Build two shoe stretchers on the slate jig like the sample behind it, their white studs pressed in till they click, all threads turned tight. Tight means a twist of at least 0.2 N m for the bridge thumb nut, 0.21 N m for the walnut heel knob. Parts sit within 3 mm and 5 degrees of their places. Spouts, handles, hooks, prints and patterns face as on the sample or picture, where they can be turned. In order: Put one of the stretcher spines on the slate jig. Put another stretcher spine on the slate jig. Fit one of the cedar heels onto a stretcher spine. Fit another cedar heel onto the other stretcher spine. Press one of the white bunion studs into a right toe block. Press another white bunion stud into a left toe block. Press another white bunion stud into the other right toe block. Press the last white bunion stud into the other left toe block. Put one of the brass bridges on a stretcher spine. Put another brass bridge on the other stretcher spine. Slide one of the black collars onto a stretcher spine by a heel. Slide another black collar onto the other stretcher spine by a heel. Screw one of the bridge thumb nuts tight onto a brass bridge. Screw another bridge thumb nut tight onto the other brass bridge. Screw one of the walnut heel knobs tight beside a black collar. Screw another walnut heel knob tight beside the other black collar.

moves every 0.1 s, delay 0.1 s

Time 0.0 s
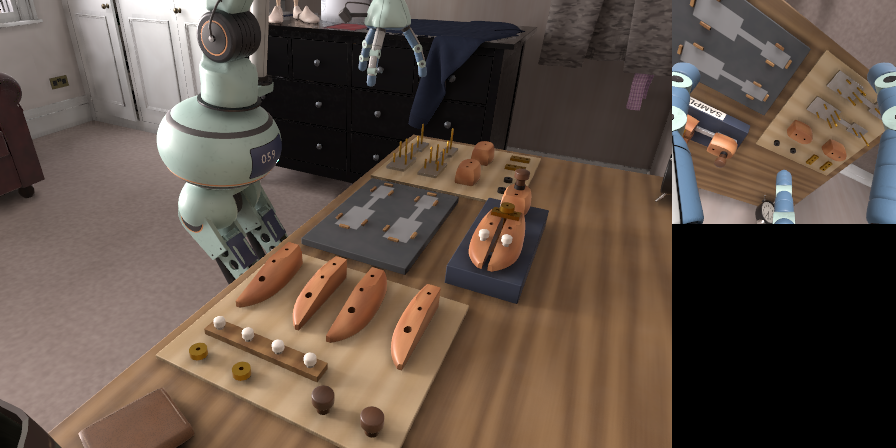C530 R527560522500600500544500590142t500418647i571541647m429541647e458457559

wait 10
B505498499
B516494496
B531489492
B543484489
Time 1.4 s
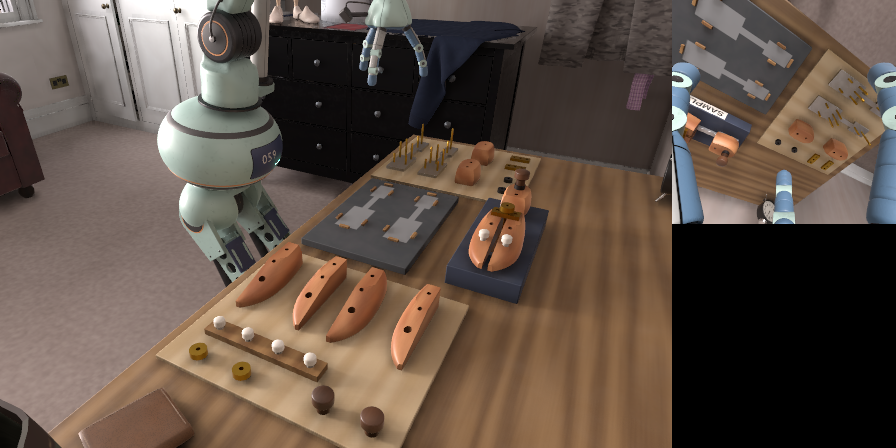C530 R528560520500600499545501589142t500418647i571541647m429541647e460457557

B549481488
B548481489
B541484490
B529489492
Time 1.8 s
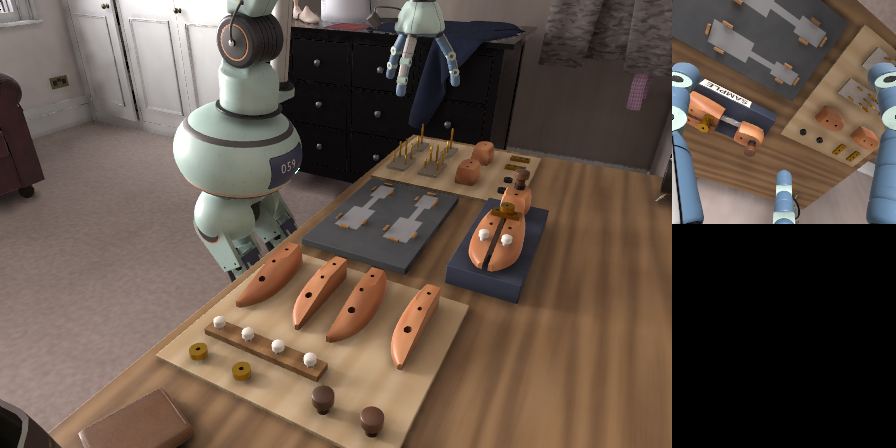C530 R542560500500600500548500588142t500418647i571541647m429541647e475457540

B514495496
hold
hold
hold
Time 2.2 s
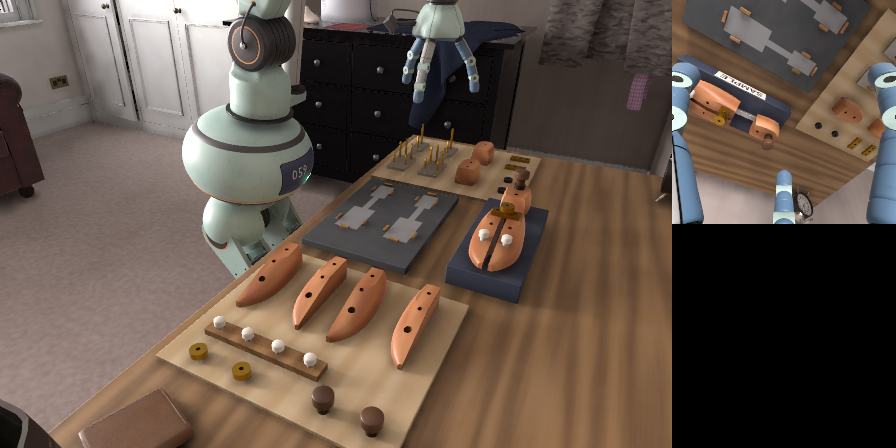C530 R547560492500600500549500587142t500418647i571541647m429541647e480457533

hold
hold
hold
hold
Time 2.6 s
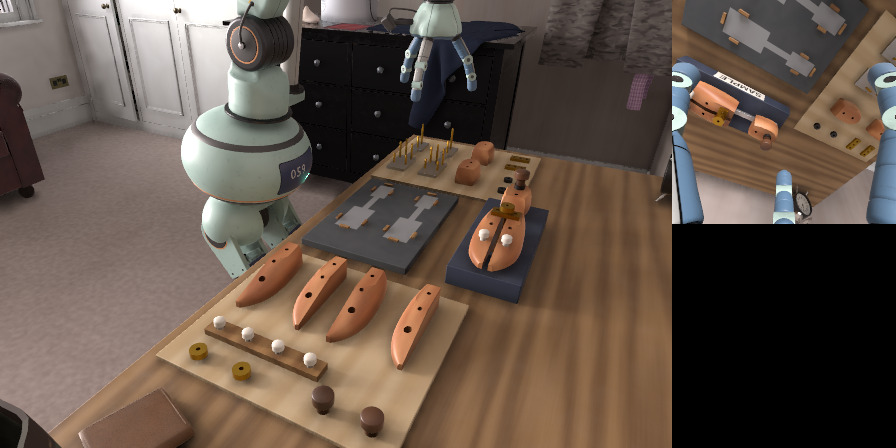C530 R546560493500600500549500587142t500418647i571541647m429541647e480457534

R502504507t500508500i493496500m507496500
R505509515499500501500t500512500i490494500m510494500
R508516524498500501500t500511500i491495500m509495500
R511522532498500501500t500508499i491495499m509495499
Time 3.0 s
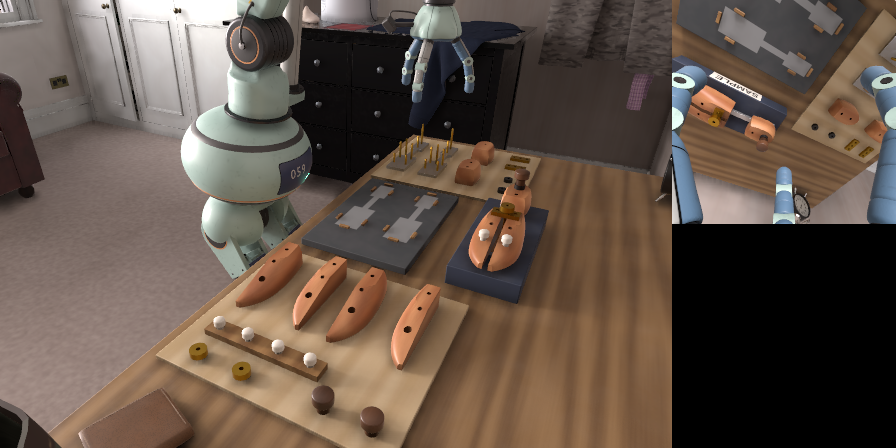C530 R547562496499600499549501587132t500426647i564537647m436537647e481457534

R512526537498500501500t500506500i491495500m509495500
R513528539497500501500t500505500i491495500m509495500
R513528539497500501500t500506500i490494500m510494500
R513528540498500501500t500507500i490494500m510494500
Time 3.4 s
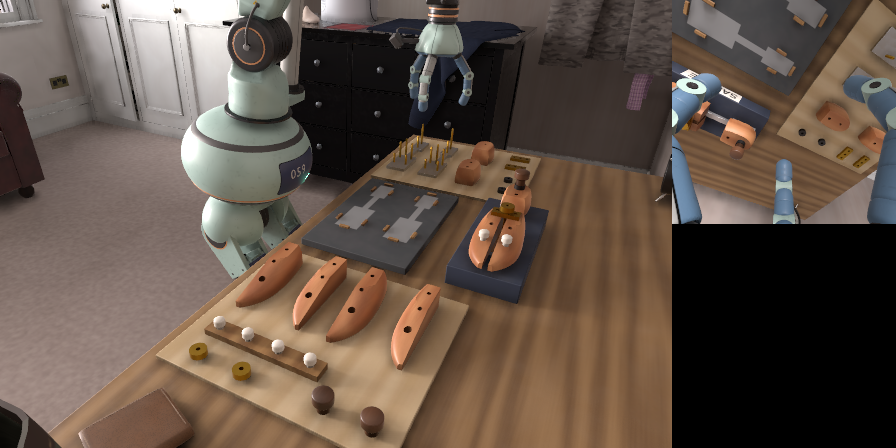C530 R553573511497600495549506587109t500435647i553531647m447531647e486459535

R513527539498500501500t500508500i490494500m510494500
R513528540498500501500t500508500i490494498m510494498
R513527540498500501500t500508500i490494494m510494494
R513528540498500501500t500508500i490494490m510494490
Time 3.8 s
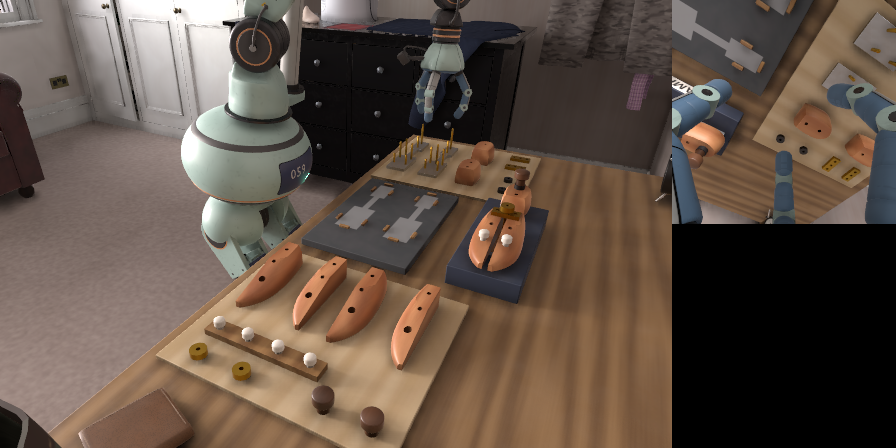C530 R559585529495599491549511587084t500445647i541523646m459523646e498463539

R513528539498500501500t500508500i490495488m510495488
R513528540498501502500t500512494i496498494m504498494
R513527539498501501500t500512490i497499496m503499496
R513528539498500501500t500511488i499499498m501499498
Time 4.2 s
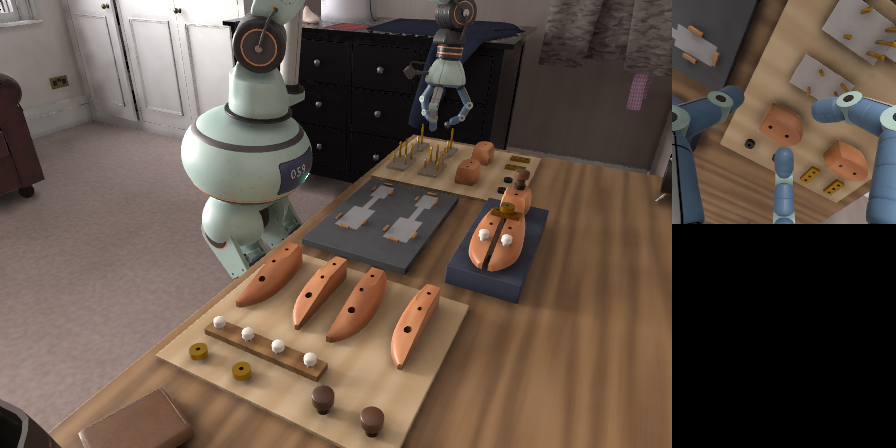C530 R565598546492599487549515586057t500456645i528517634m472517634e511471546

R511527535498500501500t500507496i497498498m503498498
R509526529t500503502i495497497m506497497
R506522517500500500500t500499502i501500500m499500500
R502516506t500501496i502501501m498501501
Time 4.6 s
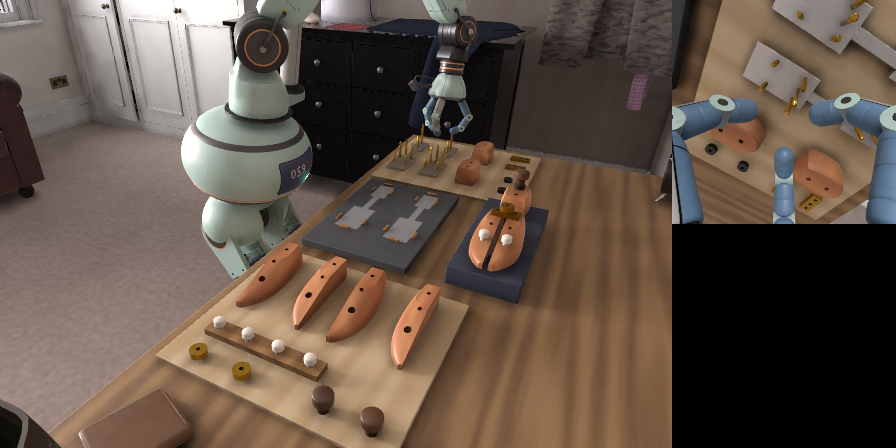C530 R569609560490598483549519585046t500468636i526515632m474515632e523481555

R500509501t500501495
Rt500501496
hold
hold
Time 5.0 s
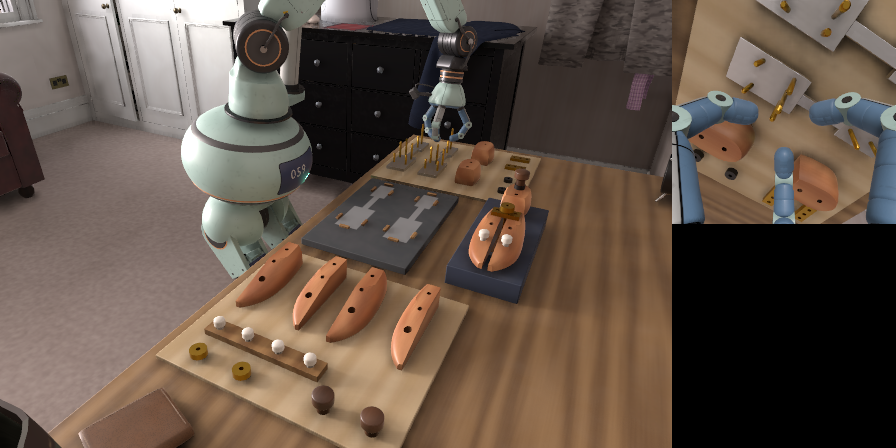C530 R570615563490598484549519585047t500468633i527516633m473516633e525484557

R500507501
R500515503500499499500
R500524503
R500529501
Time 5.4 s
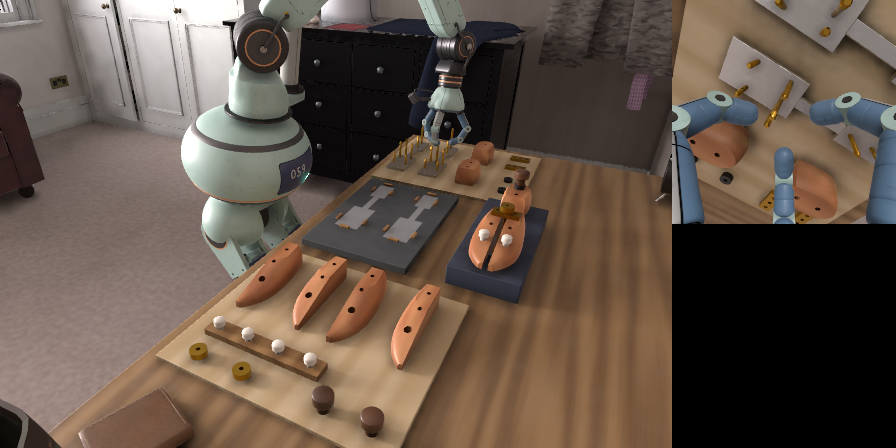C530 R570619564491598484548519586047t500468633i527516633m473516633e527486557

R501527501
R501521502
R501517502
R501512501
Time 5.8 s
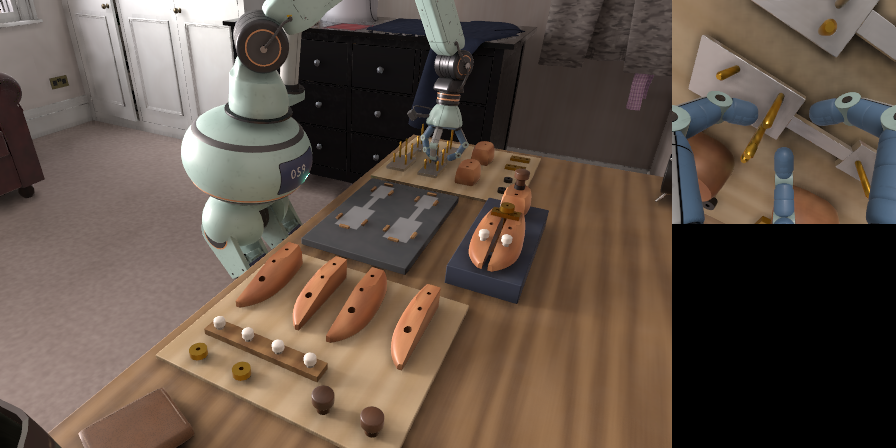C530 R571630565491598484548519586047t500468633i527516633m473516633e533493559

R500507501
R500502500
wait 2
Rt500504500i496498500m504498500
hold
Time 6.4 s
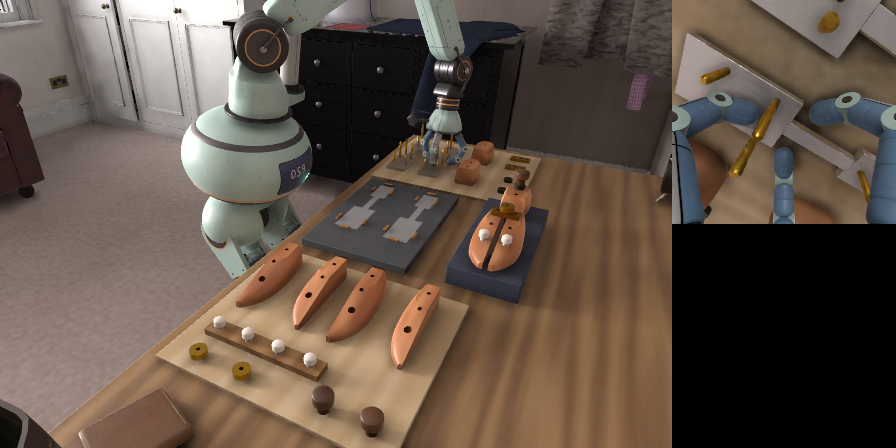C530 R571632565491598484548518586047t500468633i527515632m473515633e534496559

Ri496498500m504498500
Rt500506500i496498500m504498500
Ri496498500m504498500
Ri496498500m504497500
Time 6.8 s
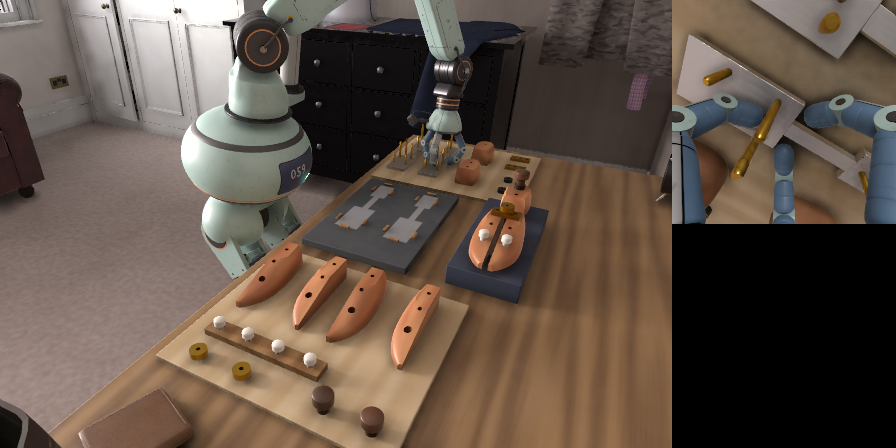C530 R571632565491598484548519586037t500473632i523513632m477513633e534496559

Rt500498500i496497500m504497500
Rt500497500i496497500m504497500
Ri496497500m505497500
Ri495497499m505497499
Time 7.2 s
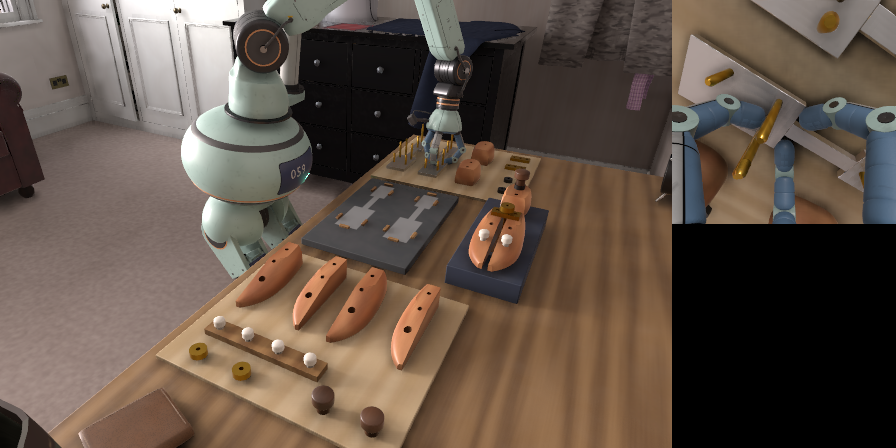C530 R571632565491598484548519586030t500474632i518511633m482511633e534496560

Rm505497499
Ri496497499m505496499
Ri496497500
Rt500503500i500499500m500499500
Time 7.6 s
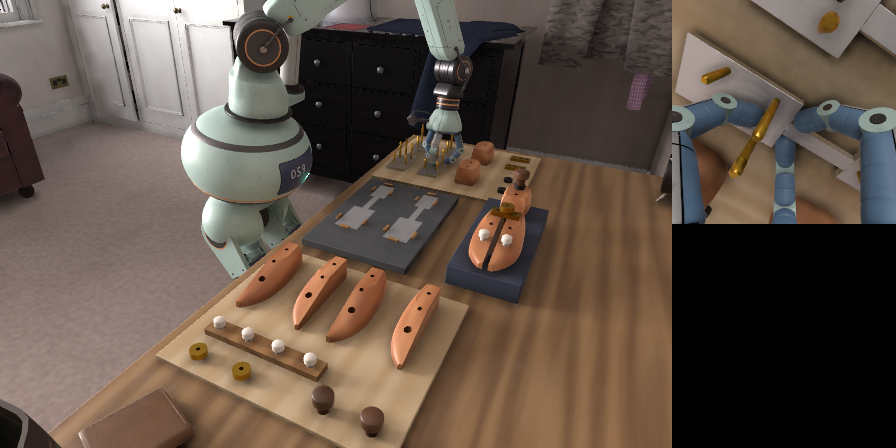C530 R571632565491598484548519586026t500472632i515509633m486509633e534496560

Rt500506498i497498497m503497497
Rt500509497i493496495m507496495
R500499500t500510496i491494493m510494492
R500490500
R500478499
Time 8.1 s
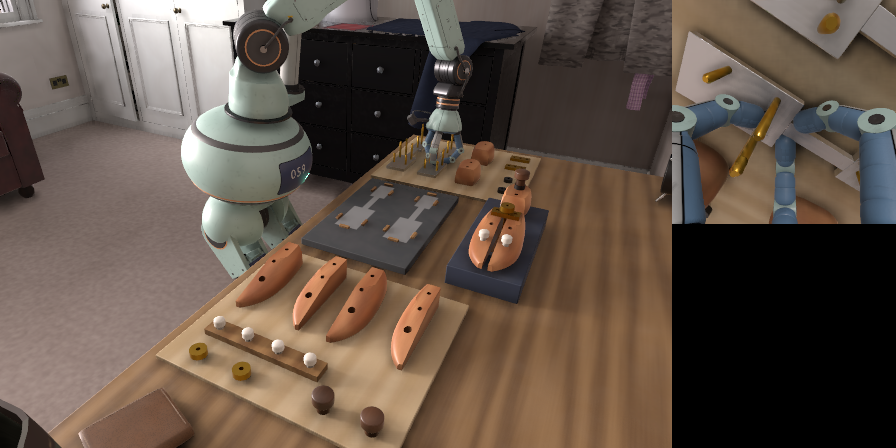C530 R571632565491598484548519586024t500474633i514509633m487509633e534495559

R497468494t500507497m509493493
R494463486
R490471471
R486483458
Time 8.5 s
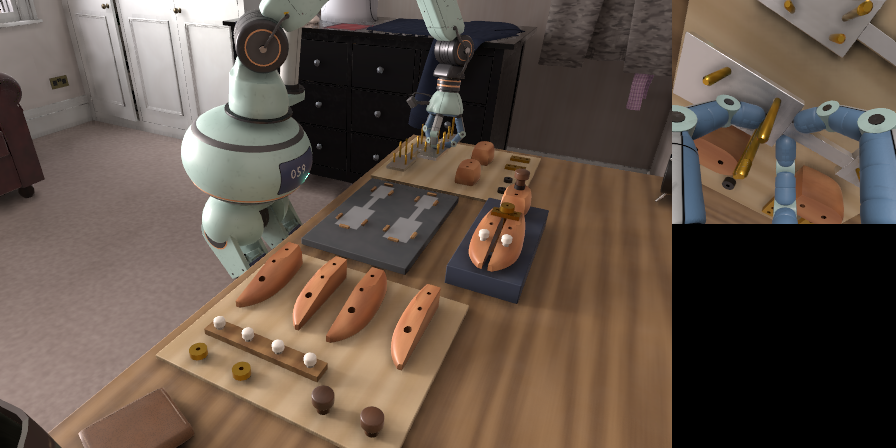C530 R569618561492598484548518586023t500474632i514510633m487509633e527486556

R483494450
R482501449
R482505448
R483505449
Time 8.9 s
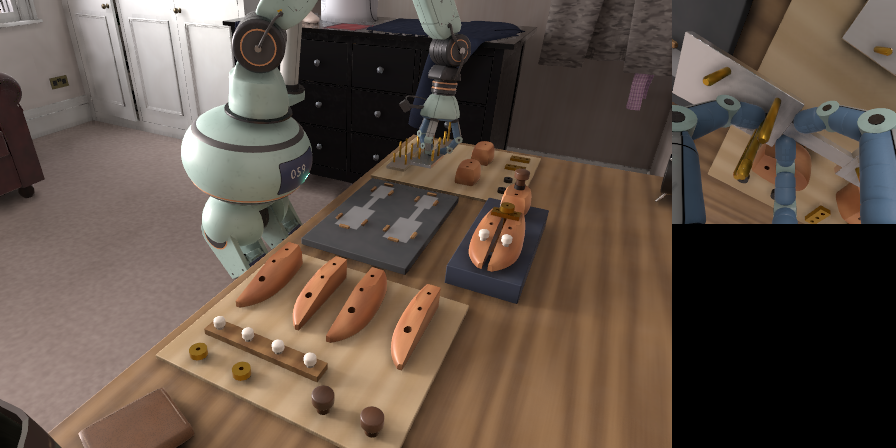C530 R561616539491598484548518586023t500474632i514510633m487509633e522480545

R482505449
R481505447
R482505447
R482505448
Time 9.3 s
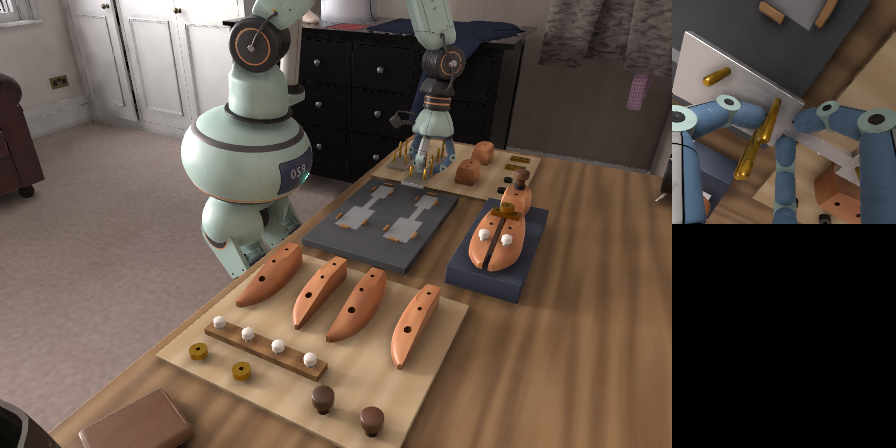C530 R552619516491598484548518586023t500474632i514510633m487509633e519479533

R482504449
R482504449
R484504451
R485505456i490493492m510494492
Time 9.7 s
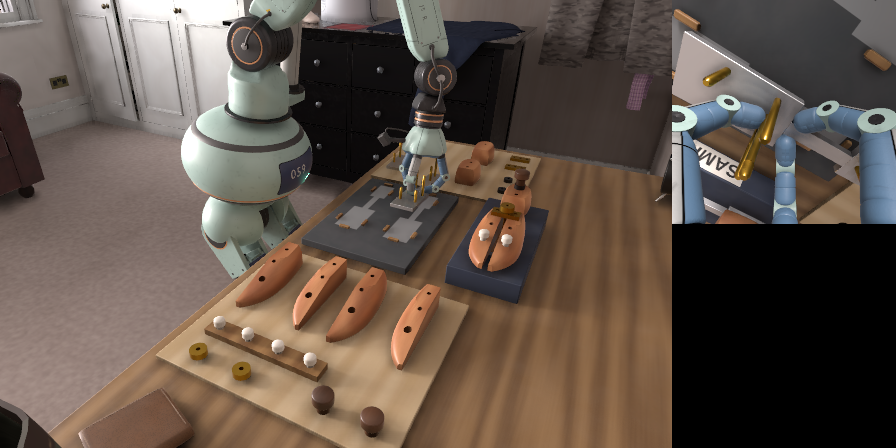C530 R544621493491598485548518586023t500475632i514510633m487509633e516480520

R490509471
R496512486
R500508495
hold
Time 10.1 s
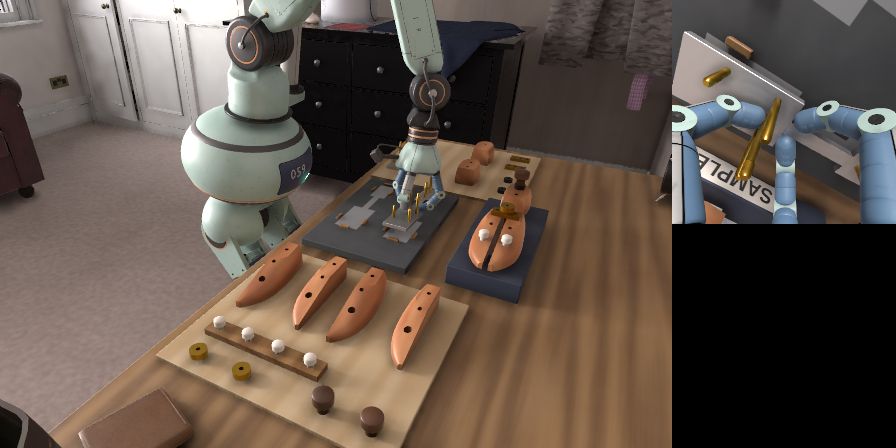C530 R540625482491598484548518586023t500475632i514510633m487509633e515483512

hold
hold
R500501500501499499500
R500502499503499498500
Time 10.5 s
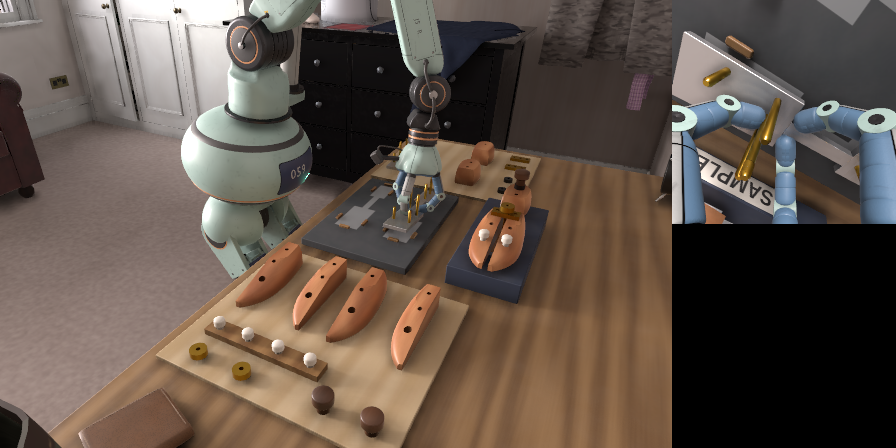C530 R540626482491598484548518586023t500475632i514510633m487509633e516484511

R499502499504499498500
R499502498504499498500
R500504499
R500505500
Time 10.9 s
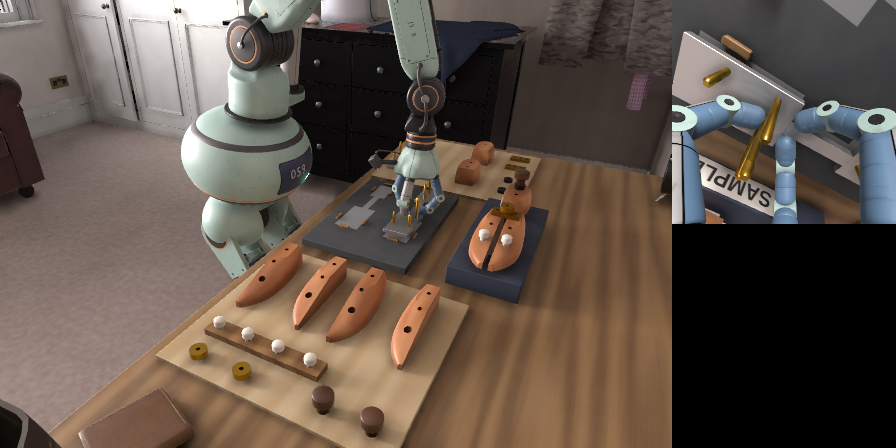C530 R540627482495599489547512587023t500475632i514510633m487509633e515484509

R500505500
R500505500t500506499i489494492
hold
hold
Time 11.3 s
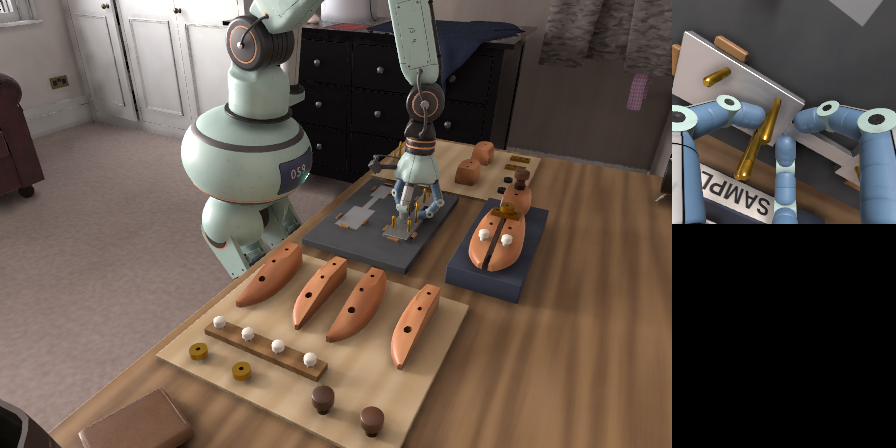C530 R540629482495599489547512587023t500475632i514510633m487509633e516486508

hold
R500501500t500503499i494497496m506497496
Rt500500499i500499500m501500500
Rt500498500i502501500m498501500
Rt500496500i504502500m496502500
Rt500492502i513507500m486508500
Rt500489504m487507499
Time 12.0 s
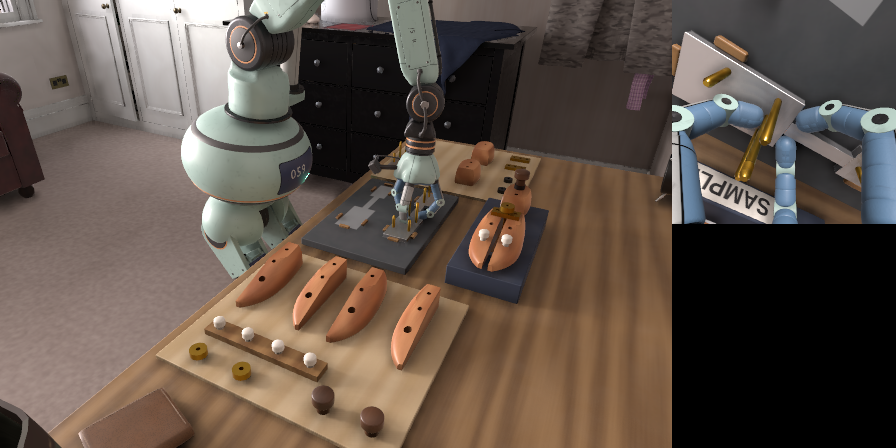C530 R540630482495599489547512587029t500472632i517511633m484511633e516486508

Rt500490504i508504499m490504499
Rt500492504
R499496499i501500500m499500500
R498486497
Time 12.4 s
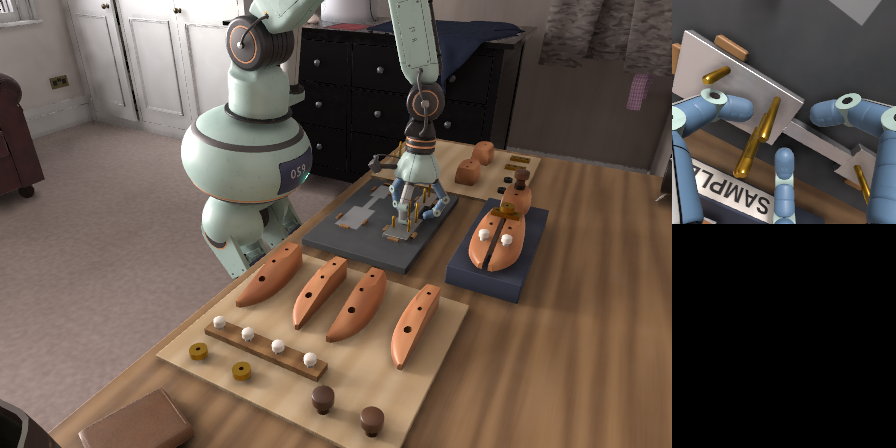C530 R540629482494599489547512587051t500463635i527516632m473516632e516486508

R498474497t500502499
R499464499t500508496
R500460504
R501459509
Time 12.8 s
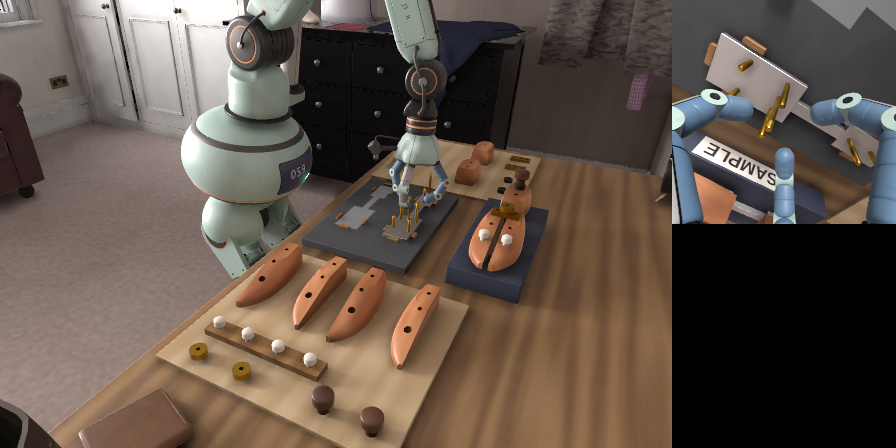C530 R539616481495599489547512587049t500466634i527516633m473516633e510479512

R502467521
R503478536
R504491547499500501500
R505499552
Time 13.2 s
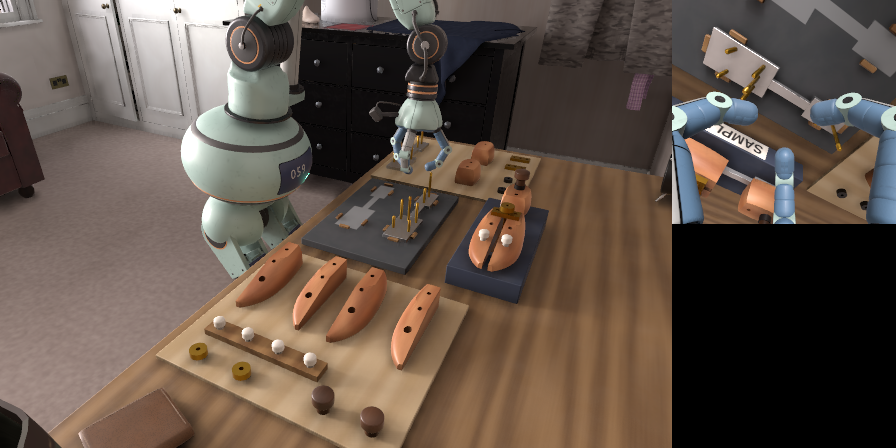C530 R541604493495599488547513587048t500468633i527516633m473516633e502469522

R505503553500501501500
R505503554500501501500
R505503553
R506504553500500500500
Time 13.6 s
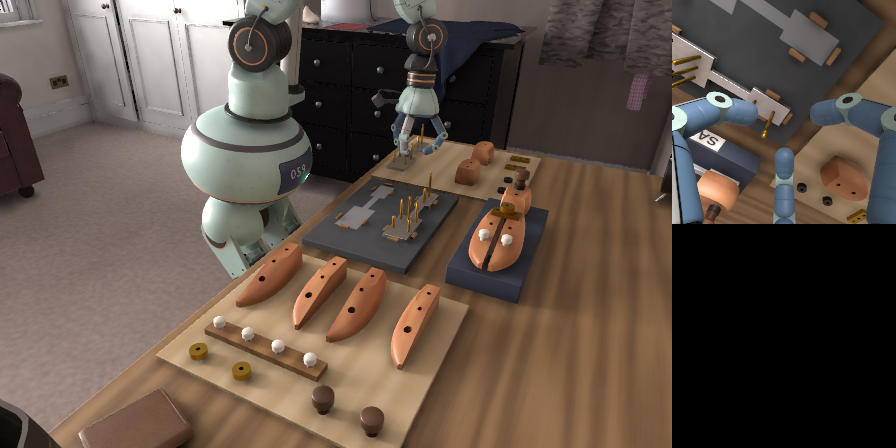C530 R543604516493599486548515587048t500468633i527516633m473516633e503467532

R505504554499500501500
R505503553
R506503553
R506504554500501501500
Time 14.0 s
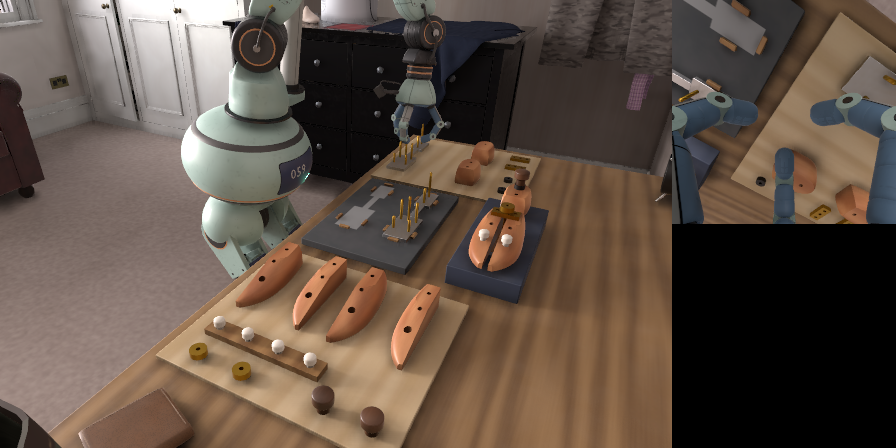C530 R546606540492599485547517586048t500468633i527516633m473516633e507468542

R506504554
R506503554
R505506552500500501500
R505512546
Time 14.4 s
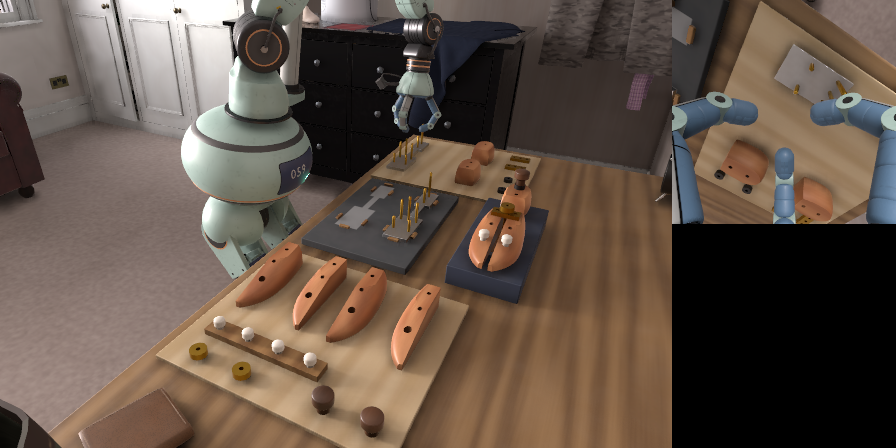C530 R549607564491598484548519586048t500468633i527516633m473516633e511471554

R504517533
R503518516
R501514504
R500506500
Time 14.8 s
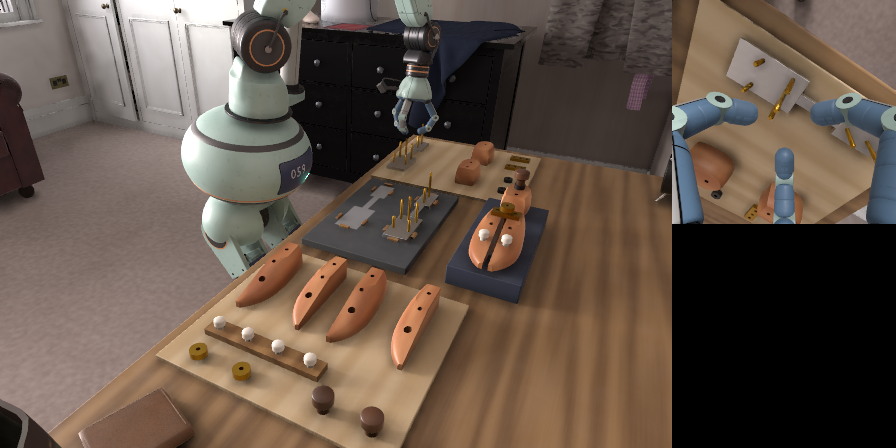C530 R551614575490598483548519586048t500468633i527516633m473516633e517477563

hold
R500500500
hold
R500504500
R500511500
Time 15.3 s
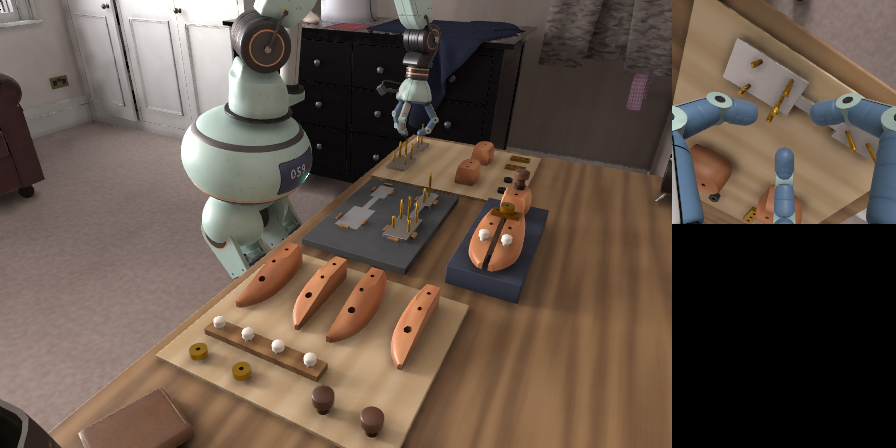C530 R550615575491598484548519586048t500468633i527516633m473516633e518478563

R501519501
R501526501
R501527501
R501524501
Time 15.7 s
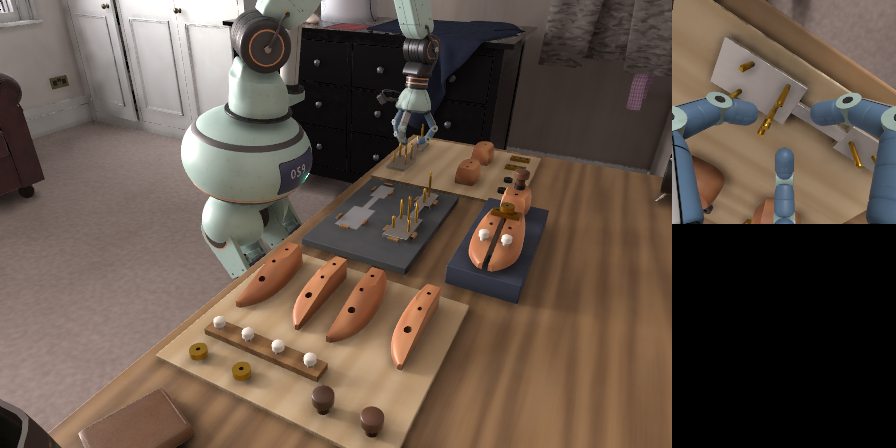C530 R551623576490598484548519586048t500468633i527516633m473516633e523483565

R501518501500501499500
R501514501
R500509501
hold
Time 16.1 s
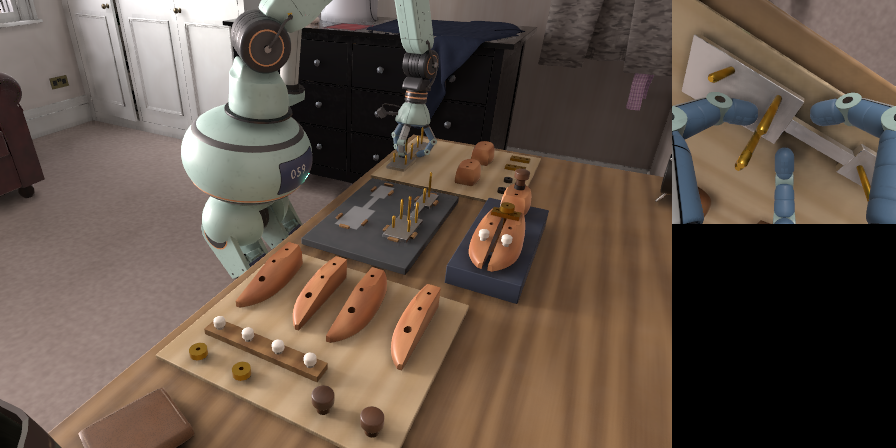C530 R551631576491598484549519585048t500468633i527516633m473516633e528489567

hold
hold
Rt500503500i496497500m504497500
hold
Ri496497500m504497500
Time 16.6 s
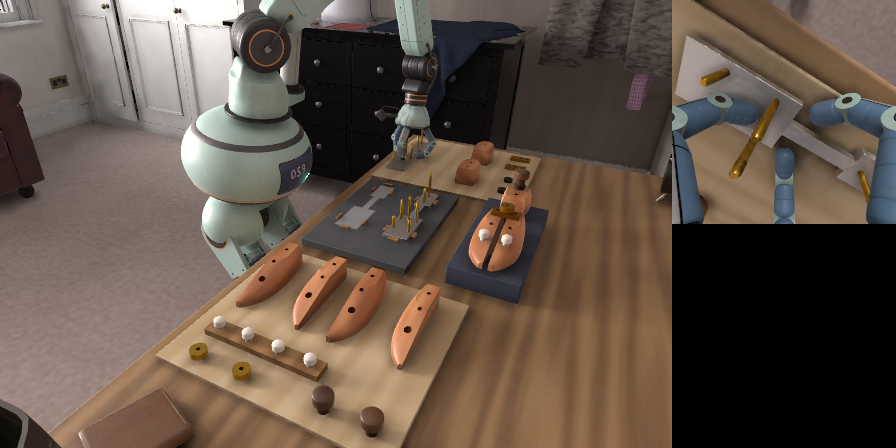C530 R551632576491598484549518585046t500469633i526516632m474516632e528490567

Rt500502500i496498500m504498500
Rt500506500i496498500m504498500
Ri496498500m504498500
Ri496498500m504498500
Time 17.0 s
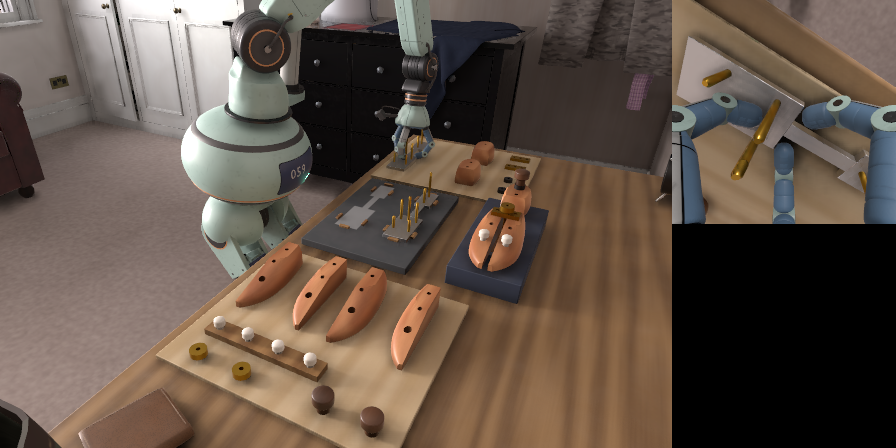C530 R551632576491598484549519585035t500473632i521512632m479512632e528490567

Rt500498500i496497500m504497500
Ri496497500m504497500
Ri496497500m504496500
Ri496497499m505497499
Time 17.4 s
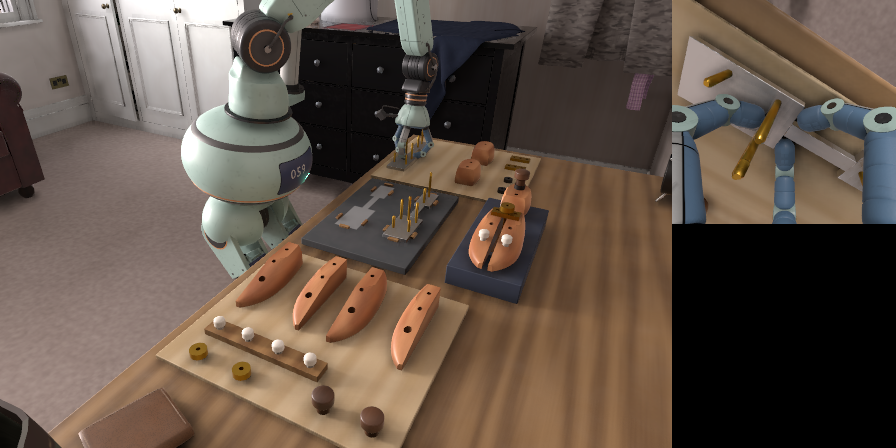C530 R551632576491598484549519585029t500473632i517511633m483511633e528490567

Ri495497499m505497499
Ri495497499m505496499
Rt500503500i499499499m501499499
Rt500506499i496497497m504497497
Rt500509497i493495494m507495494
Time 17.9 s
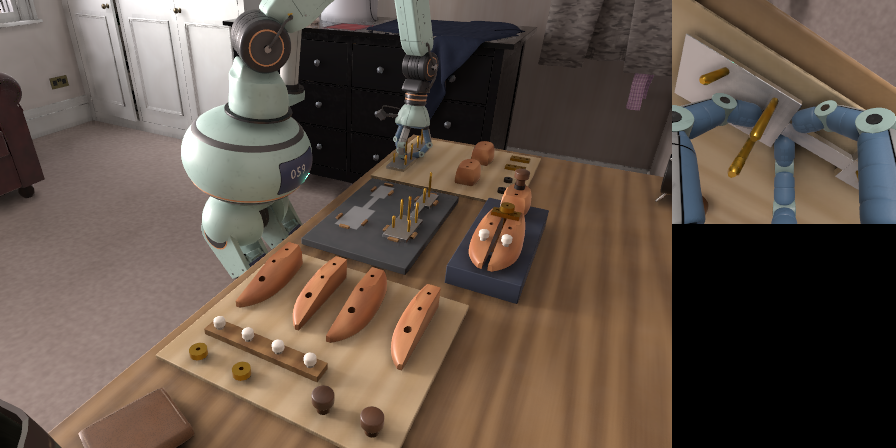C530 R551632576491598484549519585024t500473633i514509633m486509633e528490567

Rt500510496i491494493m509493493
Rt500509496
R500496500t500510496i490493492m510493492
R500487499i490493493m510493493
R496482490
R489483475
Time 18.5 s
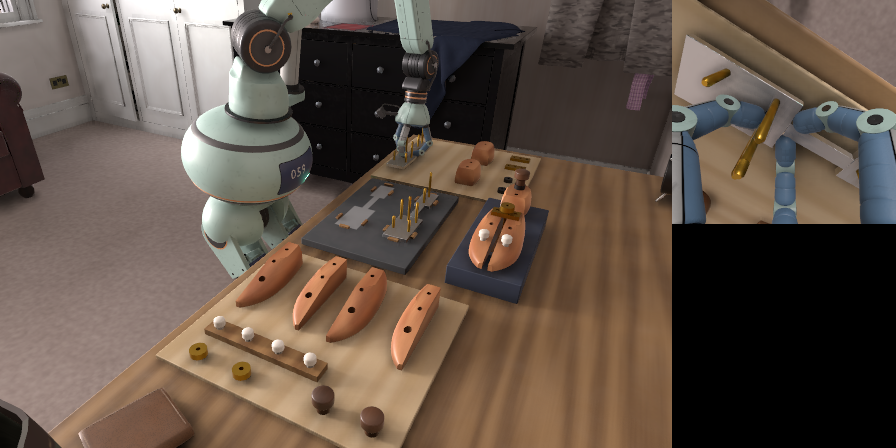C530 R551630576491598484549518585023t500474632i514510633m486510634e527488567

R484487462
R482493456
R481497454
R481498454t500507498i490492492m510492492
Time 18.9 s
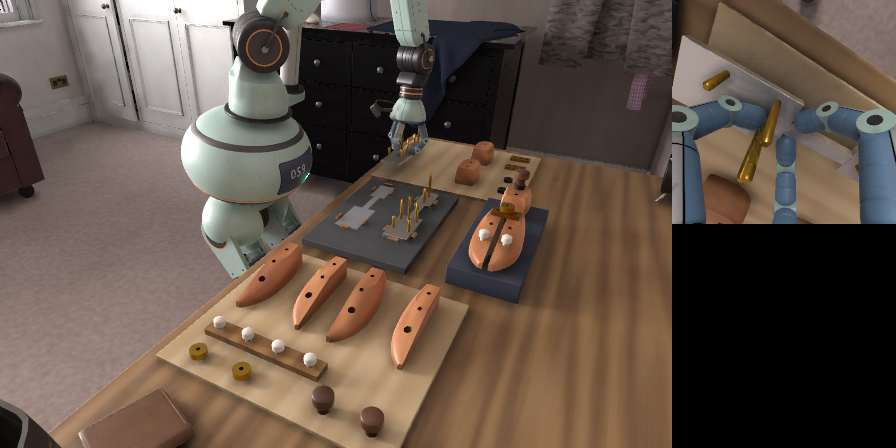C530 R545624561491598484549518585023t500476632i513510634m486510634e522481557

R480498453
R480498453
R481498454
R480498453
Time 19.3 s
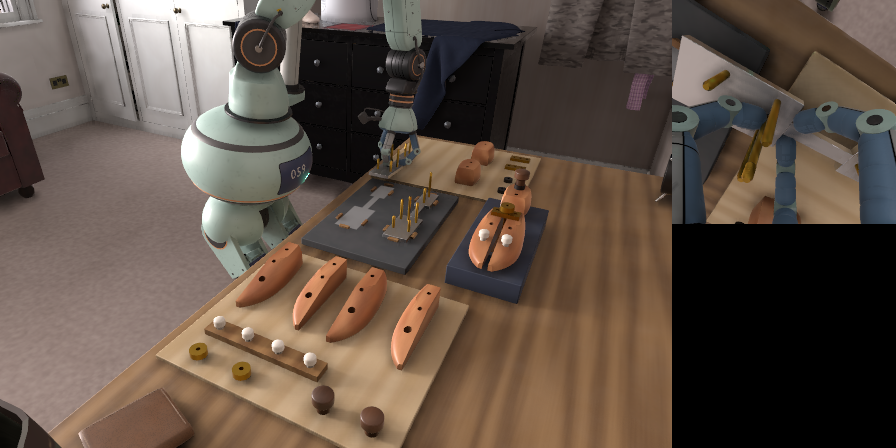C530 R535624541491598485549518586023t500476632i513510634m486510634e519477544

R480498453
R481498453
R481498453i490492491m511492491
R481497454
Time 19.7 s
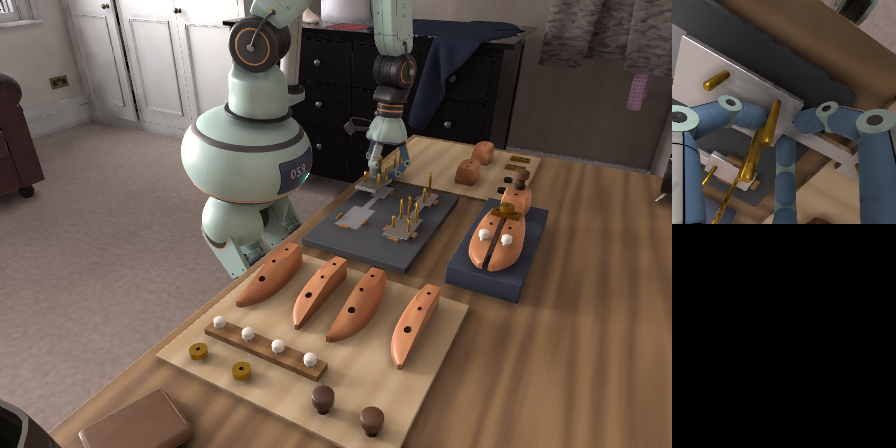C530 R526623520491598485549517586023t500476632i513510634m486510634e515476531

R481497455
R483498459
R488502468
R494508481
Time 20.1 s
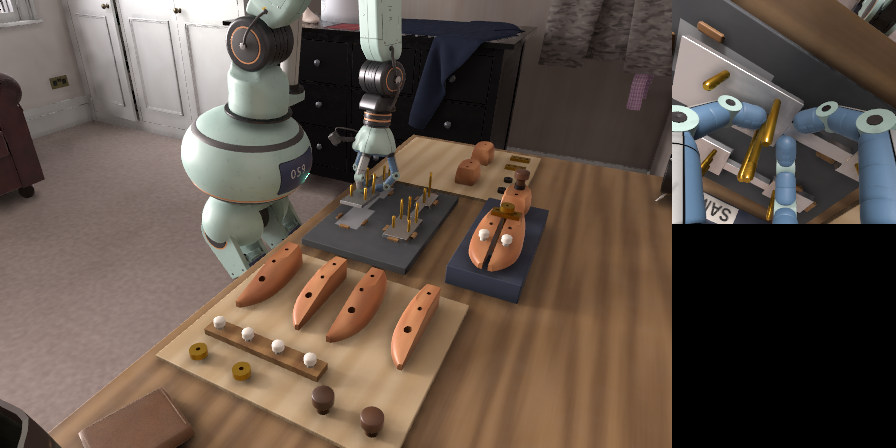C530 R517623501491599485549517586023t500475632i514510634m486510634e509475518

R498509492
hold
hold
hold
